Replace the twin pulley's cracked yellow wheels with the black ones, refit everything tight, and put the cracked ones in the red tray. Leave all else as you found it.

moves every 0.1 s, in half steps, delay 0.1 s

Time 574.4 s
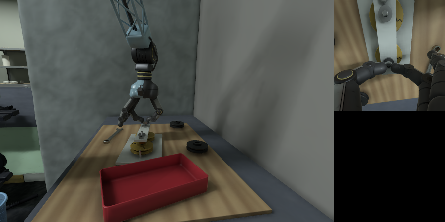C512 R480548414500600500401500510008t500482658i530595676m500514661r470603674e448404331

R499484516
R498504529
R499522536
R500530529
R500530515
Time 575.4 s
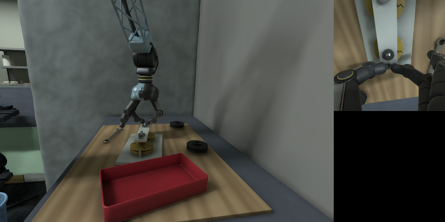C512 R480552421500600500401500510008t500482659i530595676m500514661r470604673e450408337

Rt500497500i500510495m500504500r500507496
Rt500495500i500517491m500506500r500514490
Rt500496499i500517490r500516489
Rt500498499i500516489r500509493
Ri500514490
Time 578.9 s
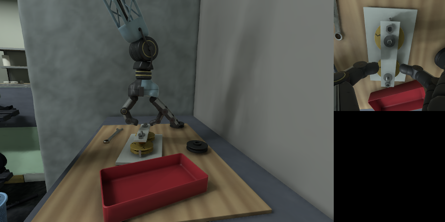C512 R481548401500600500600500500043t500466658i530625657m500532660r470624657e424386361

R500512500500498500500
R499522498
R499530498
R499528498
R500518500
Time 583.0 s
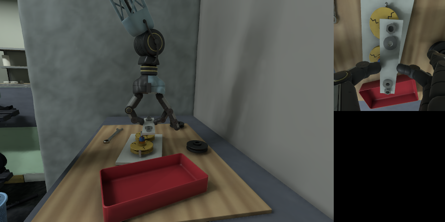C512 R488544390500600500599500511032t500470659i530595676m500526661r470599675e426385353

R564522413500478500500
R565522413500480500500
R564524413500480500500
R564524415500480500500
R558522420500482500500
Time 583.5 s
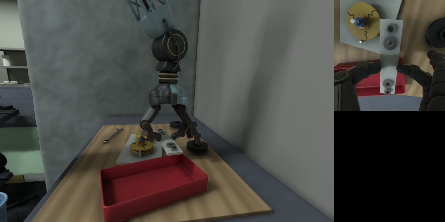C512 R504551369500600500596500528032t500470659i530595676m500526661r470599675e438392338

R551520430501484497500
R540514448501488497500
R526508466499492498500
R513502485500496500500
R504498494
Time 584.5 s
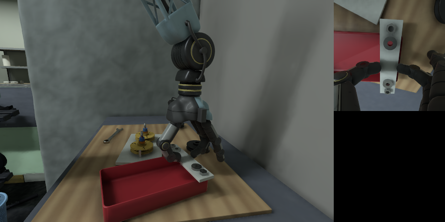C512 R516556352500600500591500541032t500470659i530595676m500526661r470599675e445399327

R506510504
R503514503t500513493m500481491
R500510500t500504498m500493497
R500502500t500499500m500501500
hold
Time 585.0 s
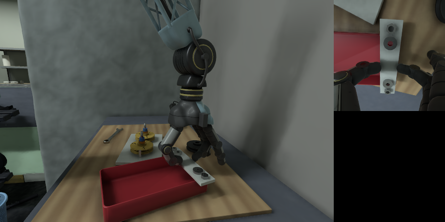C512 R518559353500600500591500541032t500470659i530595676m500526661r470599675e447402327

R500498500500498500500t500498500
Rt500498500m500502500
Rt500496500i500513493m500504500r500512493
Rt500496499i500517491m500505499r500518488
Rt500497499i500517490r500519487
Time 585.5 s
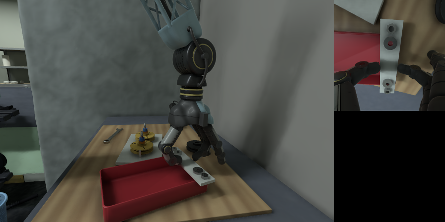C512 R518559353500600500591500542038t500467659i530601673m500529661r470605672e447402327

Ri500515489r500513490
Ri500513490r500509493
R500494500r500505495e499496494
R498480501500498500500i500506496r500503497e494488492
R492464510500490500500t500505500i500503497m500496500r500501499e482476495
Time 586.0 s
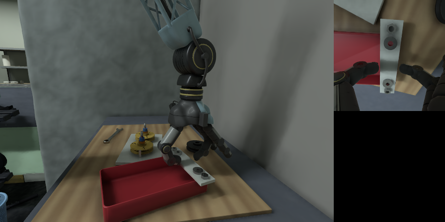C512 R518558353500600500591500542043t500465658i530622659m500532660r470623659e446401326

R480450529500480500500t500507500m500495500e472468502
R468448554500470500500i500501499m500495500e468464512
R455454574500464500500m500495500e470464521
R445468587498462501500t500503500m500496500e474472530
R443478590498462501500
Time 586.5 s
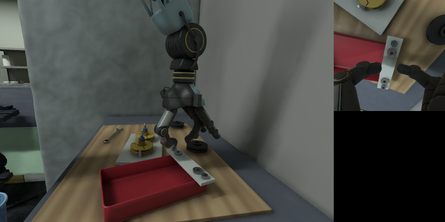C512 R511547364500600500579500561031t500472658i530625656m500526660r470623659e439392330

R442486593500462500500t500499499i500499501m500498499
R443490590500462500500t500503498i500495505m500492497r500499501
R439494592501462502500t500501500i500500501m500499500r500502498
R442498593501462502500t500502500i500499501m500497499r500501498
R442500593501462502500t500501501i500502498m500504502r500503497
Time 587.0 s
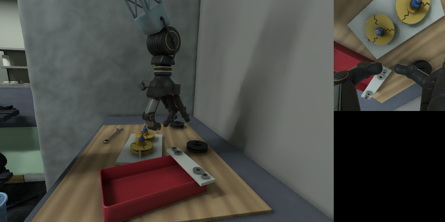C512 R496544388500600500555500584023t500474657i530623658m500520659r470622659e435390339

R441504591500460500500r500504496
R444508588500462500500m500503501r500505496
R449510581500466500500i500503497r500505496
R461510564501474502500r500503497
R472512544501482502500
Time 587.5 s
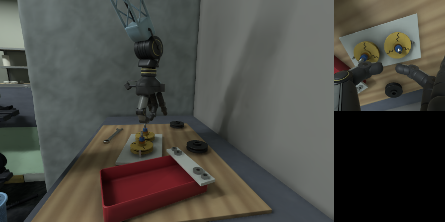C512 R483546410500600499526501597026t500475658i530622659m500523660r470624657e434391350

R484510523502490499500
Rr500503497
R498500501500498500500
R502500499
hold
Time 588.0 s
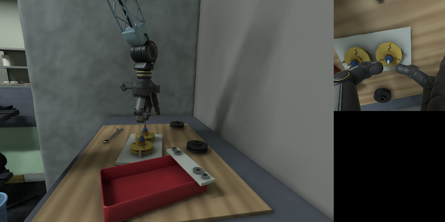C512 R480547414500600500519500598026t500475658i530622659m500524660r470622660e434392352

hold
R500510500
R502522499
R502538499
R502546499
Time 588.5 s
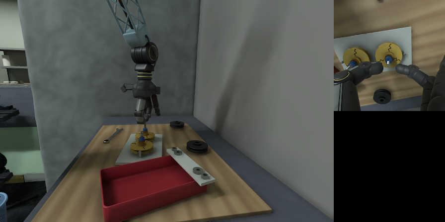C512 R480550414500600499519501598026t500475658i530622659m500524660r470622660e436395353

R500542500
R500532500
R500516500
hold
hold
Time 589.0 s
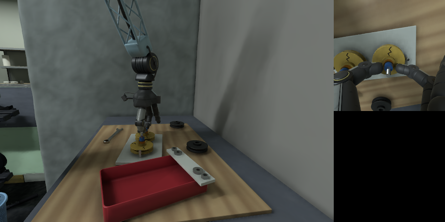C512 R481559414500600499519501598026t500475658i530622659m500524660r470622660e439399356

Rt500502500i500503498m500498500r500503497
Rt500505500m500495500
R500500500
Rt500504500m500495500
Rt500498500m500495500
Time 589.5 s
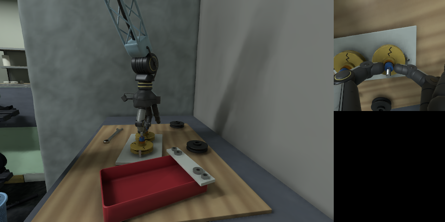C512 R481559414500600500519500598017t500478658i530624657m500519660r470621660e439399356

Rm500495500
Rt500502499i500499501m500496498r500503498
Rt500506497i500494505m500494496r500499501
Rt500509496i500493506m500490494r500494505
Ri500492506r500492506
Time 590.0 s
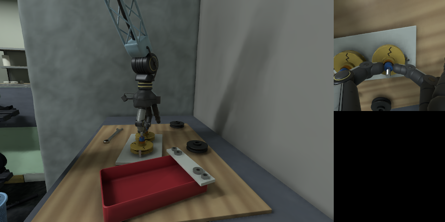C512 R481559414500600500519500598017t500477658i530620661m500517660r470620661e439399356

Rt500509496i500492506m500488493r500491507
Ri500492506r500492506
Ri500492505r500492505
Ri500492505m500487493r500495504
R500498500i500492505r500497502
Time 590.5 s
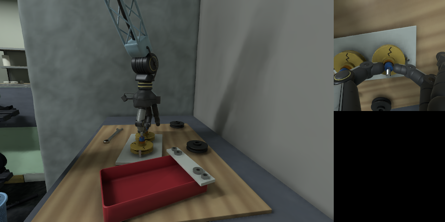C512 R481558414500600499519501598016t500478658i530608669m500517660r470607670e439399356

R500492500i500492505r500496502
R500480500i500492505r500498501
R500464500i500493504r500498501
R500448500r500496502
R500432500
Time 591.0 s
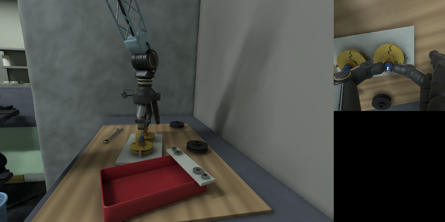C512 R481552414500600500519500598016t500478658i530598676m500517660r470604672e436395354

R500424500
R500420500r500497501
R506430508500494500500e483472473
R515442524500484500500r500497501e498492481
R533464547501474502500r500496502e516516501
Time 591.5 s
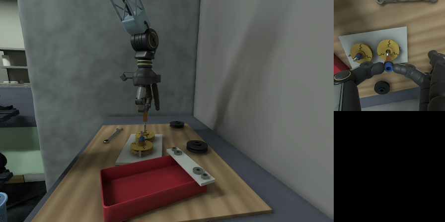C512 R481536416501600500516500599016t500478658i530597676m500517660r470599675e431387349

R546486571501468502500e532542522
R554504588500464500500e546562538
R557516590500462500500
R559522590500462500500
R559528590502462499500
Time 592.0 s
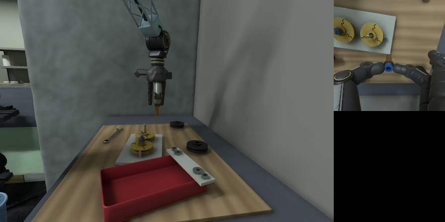C512 R495535436499600499483500599016t500478658i530597676m500517660r470595676e441402356

R557532590501460497500
R556534589501460497500
R555536587501462497500
R556538589502462499500
R553536586503462497500
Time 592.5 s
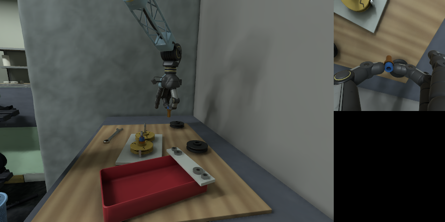C512 R510543458499600499452500587016t500478658i530597676m500517660r470595676e450427372

R549534577503466497500
R539528561501472497500
R529522544501480497500
R517514527501476497500
R507504510501460497500
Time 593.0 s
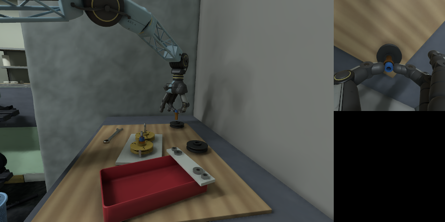C512 R519550472499600499432500573016t500478658i530597676m500517660r470595676e450448385

R501498502502440499500e510512489
R501498497502422499500
R501500497502412499500
R501500497501408497500
R498498501500408500500e516524482
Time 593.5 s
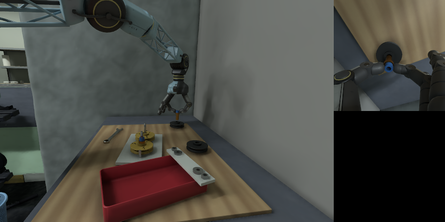C512 R519550472500600500401500516016t500478658i530597676m500517660r470595676e452450382

R502498499500414500500
R503500497500426500500
R500502500497444499500
R498508501489470496500
R499514503483490492500
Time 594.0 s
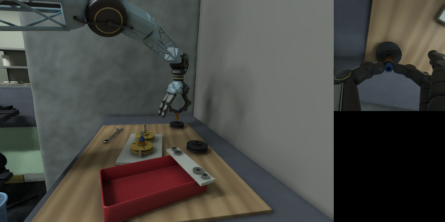C512 R519551471501600497408500460016t500478658i530597676m500517660r470595677e454455382

R497506503480500490500
R497498503482500491500
R498498501489500494500
R500502500
hold
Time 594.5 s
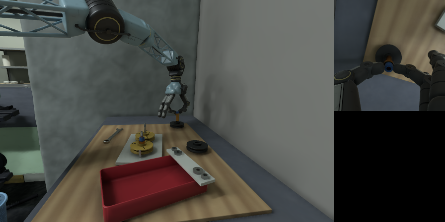C512 R519552472506599486409500459016t500478658i530597676m500517660r470595677e449457390

hold
hold
hold
R496504502
R495508504
R496508506
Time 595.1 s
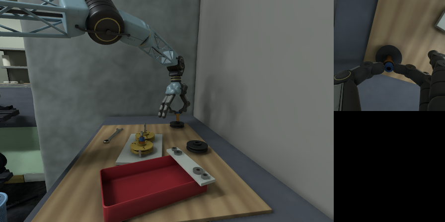C512 R519553472507599486409500459016t500478658i530597676m500517660r470595677e449458391

R498504505
R498500505
R498500505
hold
R500502500503500501500
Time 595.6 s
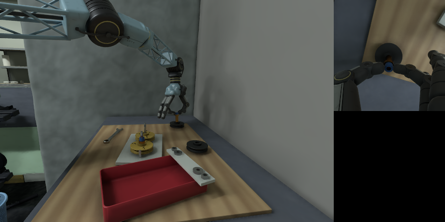C512 R518554474507599486409500459016t500478658i530597676m500517660r470595677e448460392

R501502497509500505500
R503502492515500509500
R504502489519500509500e536488439
R503504488519500509500
R503504492514500507500
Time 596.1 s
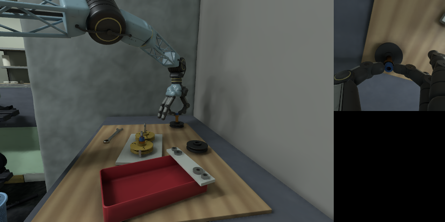C512 R519555473502600496409500460016t500478658i530597676m500517660r470595677e454458382

hold
hold
hold
hold
hold
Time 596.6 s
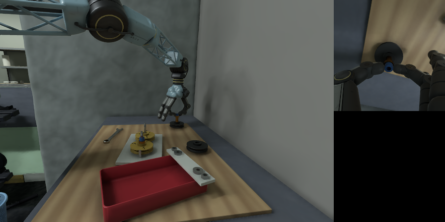C512 R519555472500600500409500459016t500478658i530597676m500517660r470595677e455458380

R500512500
R499526498
R499536498
R500532500t500507497m500490495
R500520500t500502499m500496498
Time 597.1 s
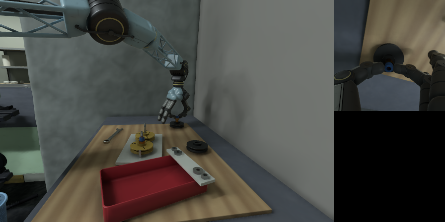C512 R519560472500600500409500459016t500478658i530597676m500517660r470595677e455461381

Rt500499500m500501500
hold
R500500500t500498500
Rm500502500
Rt500496500m500504500
Ri500507497m500505500r500507497
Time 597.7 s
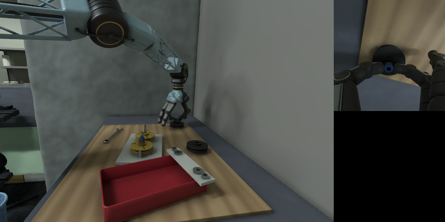C512 R519562472500600500409500459020t500476658i530597676m500519660r470595677e455462381

Rt500498500i500516491r500517491
Ri500515491r500521487
R500492500i500511493r500518487
R500478500t500501500i500509493r500513489
R494460492500508500500t500498500i500507494m500503500r500509493
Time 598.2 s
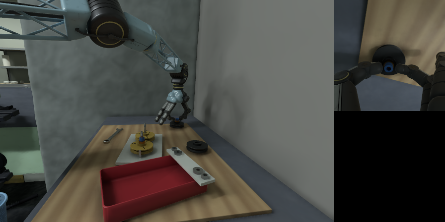C512 R519561472500600500409500459027t500473658i530614666m500523660r470617663e455461381

R484448474500518500500t500496500i500506495m500505500
R471446452500528500500r500503498
R460452433500534500500
R450466420499538503500i500505496
R444476411499540503500i500505496e505410412
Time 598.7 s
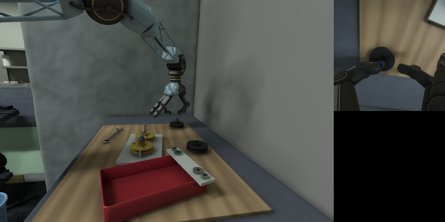C512 R512550462501600500402501479035t500470658i530618663m500528661r470624657e457440366

R442484408499540503500i500505496e500416414
R442488408499540503500i500504496e493420422
R441492410499540503500i500503497e486424432
R443498410499540503500
R442500408499540503500
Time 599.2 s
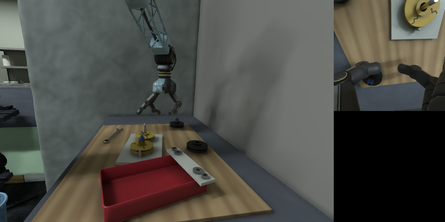C512 R498547441501600500401501514035t500469658i530624658m500528661r470624657e455419347

R442500408499538503500
R444502411499536503500
R450504420499534503500
R458504433499530503500
R469502453498522501500
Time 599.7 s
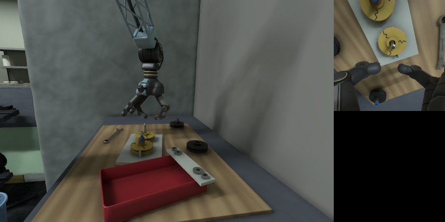C512 R485547421501600500409500542035t500470658i530624657m500528661r470624657e449406338

R480502472500512500500
R491502486
hold
R502498499498500501500
R501500502
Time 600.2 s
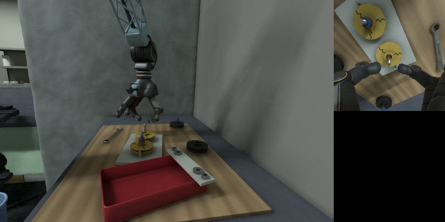C512 R480548414501600500414500551035t500470658i530624657m500528661r470624657e445401335

hold
hold
R500510500
R498524501e513518500
R498544501e520530506
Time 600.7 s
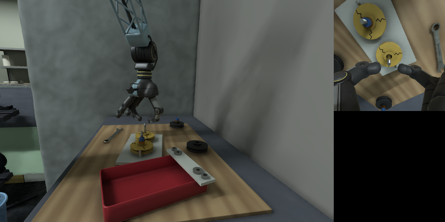C512 R480549414500600500414500551035t500469658i530624657m500528661r470624657e447402336

R500556500e522534514
R500554500e516530517
R500540500e513522514
R500522500e506512508
R500508500e502502504
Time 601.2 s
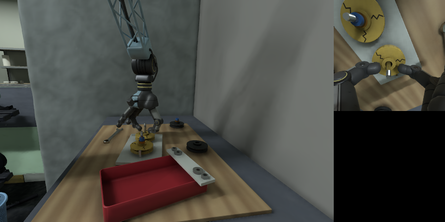C512 R480560414500600499414500551035t500469658i530624657m500528661r470624657e451409339

hold
Rt500502500m500498500
Rt500505500m500495500
Rt500508500m500491500
Rt500510500m500489500
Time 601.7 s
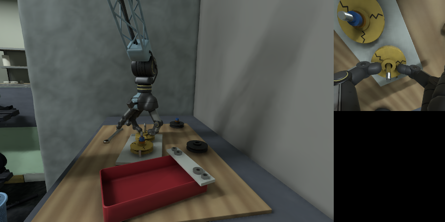C512 R480561414500600500414500551027t500473658i530624657m500524661r470624657e451409339

Rt500506500m500494499
Rt500500498i500499501m500494496r500499500
Rt500504496i500493506m500488493r500496503
Rt500507494m500483491r500492506
Ri500492506m500485492r500493506
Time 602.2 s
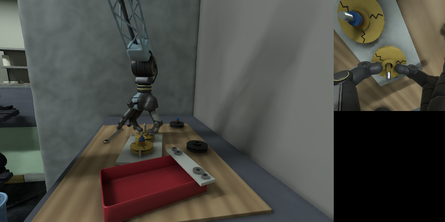C512 R480561414500600500414500551026t500473659i530621660m500522660r470618663e451409339

Rt500511494i500492506m500483492r500495504
Rt500511495i500492506r500497502
Ri500492505r500497502
Ri500492505r500497502
Ri500492505r500497502
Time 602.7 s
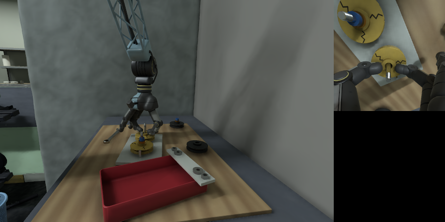C512 R480561414500600500414500551025t500473658i530608670m500522660r470609669e451409339

R500498500i500492505
R500492500i500492504
R500482500
R500466500
R500448500i500496501m500484492
